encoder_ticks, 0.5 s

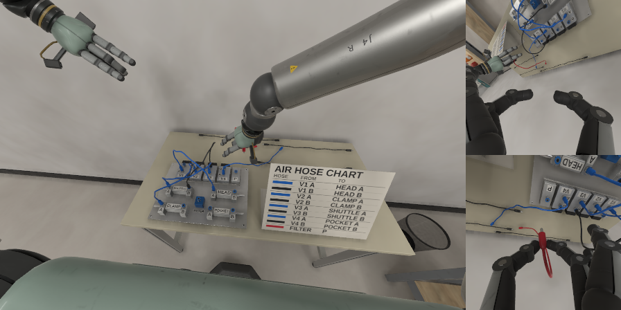R joints 134 6 -130 114 -41 2 87, 546 11 1128, 42 13 -90, -30 95 0, 6, tips 0 -14 144, 23 78 145, 0 10 146, -23 77 145. L joints 149 50 -138 73 -76 63 -14, 569 367 1363, 18 -57 -80, 66 67 -33, 30, tips 0 25 129, 23 -102 129, 0 -23 131, -23 -103 129. Torso joints 830. Base. Head 6 49. Camera 131 11 1554, 65 6 -76, 10 -99 0
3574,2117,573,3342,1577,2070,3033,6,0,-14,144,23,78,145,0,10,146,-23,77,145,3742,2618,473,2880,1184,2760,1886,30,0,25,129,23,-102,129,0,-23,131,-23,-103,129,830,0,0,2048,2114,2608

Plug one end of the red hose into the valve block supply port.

3343,2195,600,3356,1582,1863,2780,0,0,2,137,23,79,145,0,-14,133,-23,77,146,3724,2714,484,2839,1216,2861,1837,31,0,25,129,23,-102,130,0,-23,130,-23,-103,129,831,0,0,2048,2115,2606
